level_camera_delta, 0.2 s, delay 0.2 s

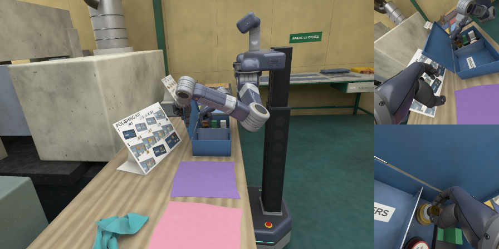R 88 513 1335, 0 100 -1, -94 0 35, 21, tips 15 28 124, 24 63 125, 6 65 125, -10 43 56, -22 42 51. L -32 337 949, -3 98 17, 19 18 -97, 55, tips 15 -12 124, 24 -82 125, 6 -82 125, -10 -40 66, -21 -40 60. Base. Camera 603, -3 35 94, 100 8 0

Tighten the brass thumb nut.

R502500500501536499485t500511497i498493498m499491497r500500500l500500500 L500500501500500500501t500501500i500500500m500501500r500500500l500500500 B500500500
